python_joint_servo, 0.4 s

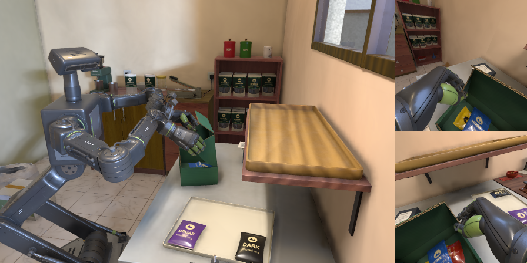R joints 85 51 -77 124 37 -88 135, 544 -173 181, 57 43 -70, 62 -78 3, 1, tips 18 37 125, 22 56 127, 4 50 124, -12 46 121, -27 49 109. L joints 92 22 -85 113 36 -105 151, 543 33 181, 61 -37 -70, -56 -83 -5, 3, tips 18 -39 125, 21 -61 127, 4 -53 126, -13 -47 121, -28 -50 109. Torso joints 289. Base. Camera 416 -1259 636, 10 94 -34, 99 -11 0
right.servo_j([1.489, 0.882, -1.338, 2.161, 0.638, -1.544, 2.365])
right.gripper.move(0.001)
right.move_thumb(0.018, 0.037, 0.125)
right.move_index(0.022, 0.056, 0.127)
right.move_middle(0.004, 0.050, 0.124)
right.move_ring(-0.012, 0.046, 0.121)
right.move_little(-0.027, 0.049, 0.109)
left.servo_j([1.604, 0.380, -1.485, 1.964, 0.625, -1.828, 2.640])
left.gripper.move(0.003)
left.move_thumb(0.018, -0.039, 0.125)
left.move_index(0.021, -0.061, 0.127)
left.move_middle(0.004, -0.053, 0.126)
left.move_ring(-0.013, -0.047, 0.121)
left.move_little(-0.028, -0.050, 0.109)
torso.move(0.289)
base.move(0.000, 0.000, 0.000)

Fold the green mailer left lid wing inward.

right.servo_j([1.357, 0.928, -1.416, 2.317, 0.337, -1.543, 2.517])
right.gripper.move(0.000)
right.move_thumb(0.014, 0.046, 0.122)
right.move_index(0.021, 0.043, 0.123)
right.move_middle(0.004, 0.049, 0.124)
left.servo_j([1.531, 0.356, -1.609, 2.097, 0.402, -1.907, 2.795])
left.gripper.move(0.000)
left.move_thumb(0.013, -0.050, 0.121)
left.move_index(0.020, -0.049, 0.123)
left.move_middle(0.004, -0.049, 0.124)
left.move_ring(-0.013, -0.046, 0.121)
